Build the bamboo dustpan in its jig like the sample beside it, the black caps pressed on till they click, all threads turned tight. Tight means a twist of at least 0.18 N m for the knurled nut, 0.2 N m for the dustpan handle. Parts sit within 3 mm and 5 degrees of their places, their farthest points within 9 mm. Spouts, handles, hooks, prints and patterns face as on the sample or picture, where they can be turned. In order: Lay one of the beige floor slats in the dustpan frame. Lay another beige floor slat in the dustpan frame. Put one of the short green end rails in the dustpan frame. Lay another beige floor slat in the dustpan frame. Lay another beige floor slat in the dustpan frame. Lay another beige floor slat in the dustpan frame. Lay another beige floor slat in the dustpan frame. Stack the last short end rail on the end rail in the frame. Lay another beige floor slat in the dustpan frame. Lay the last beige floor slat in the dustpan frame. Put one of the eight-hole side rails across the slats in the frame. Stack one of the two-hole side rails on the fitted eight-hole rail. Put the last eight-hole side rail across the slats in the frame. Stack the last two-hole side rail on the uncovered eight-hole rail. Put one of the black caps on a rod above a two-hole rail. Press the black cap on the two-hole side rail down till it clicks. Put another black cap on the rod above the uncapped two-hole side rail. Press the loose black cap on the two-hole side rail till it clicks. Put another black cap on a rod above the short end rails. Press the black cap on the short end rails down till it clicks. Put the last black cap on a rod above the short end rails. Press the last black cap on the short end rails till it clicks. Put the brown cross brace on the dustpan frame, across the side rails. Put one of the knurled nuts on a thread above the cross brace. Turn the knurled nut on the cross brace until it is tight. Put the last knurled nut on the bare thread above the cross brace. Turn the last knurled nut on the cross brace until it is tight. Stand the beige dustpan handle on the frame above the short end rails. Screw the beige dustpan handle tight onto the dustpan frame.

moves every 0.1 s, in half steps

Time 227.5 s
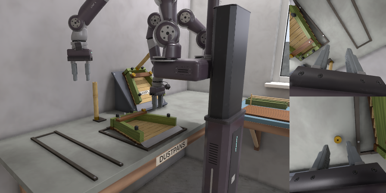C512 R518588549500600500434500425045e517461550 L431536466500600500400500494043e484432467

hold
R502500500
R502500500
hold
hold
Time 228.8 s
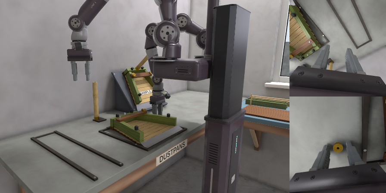C512 R518602549500600501435500424045e514476550 L431536466500600500400500494043e484432467

hold
hold
hold
hold
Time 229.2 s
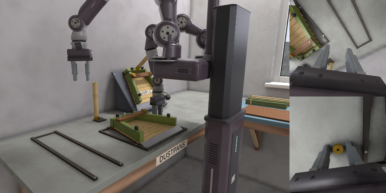C512 R519603549500600501435500424045e514477550 L431536466500600500400500494043e484432467

R502500500500500500460
R502500500500500500460
R502498500500500502473
hold
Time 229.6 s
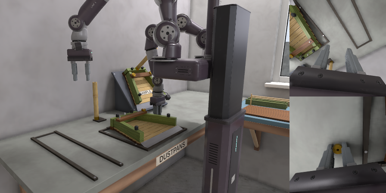C512 R519603549499600501435500424024e514477550 L431536466500600500400500494043e484432467

R502496500
R502488502
R502474502
R502448500498500498500
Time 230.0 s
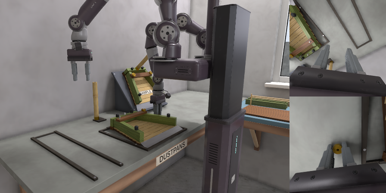C512 R519600549499600501435500424024e514474550 L431536466500600500400500494043e484432467

R497426496
R489410486
R478408472
R462420453
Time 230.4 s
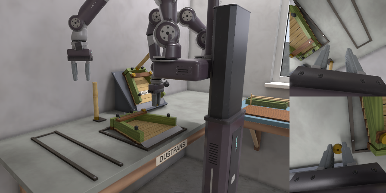C512 R515582545499600500435500424024e518457547 L431535466500600500400500494043e484432467

R446440435
R438464425
R433480420
R430488416
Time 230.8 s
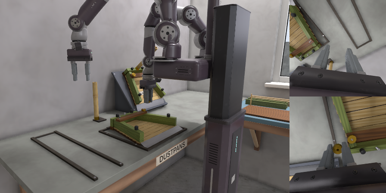C512 R502575530500600500435500424024e519450533 L431536466500600500400500494043e484432467

R430488416
R430490416
R430490414
R430490414
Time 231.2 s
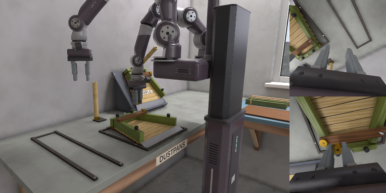C512 R488573512500600500435500424024e518453522 L431535466500600500400500494043e484432467

R430490416
R433490418
R437490421
R446492433
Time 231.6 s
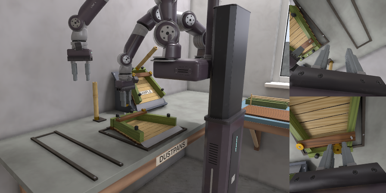C512 R474571495500600500435500424024e516460513 L431536466500600500400500494043e484432467

R457494445
R470496463
R483496477
R494498489500500502500
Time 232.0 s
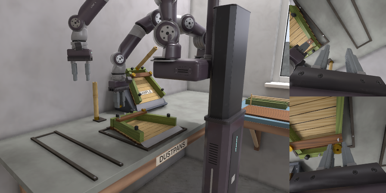C512 R468570488500600500435500424024e515466509 L431536466500600500400500494043e484432467

R499498496
hold
R502498502
hold
hold
hold
R502498502
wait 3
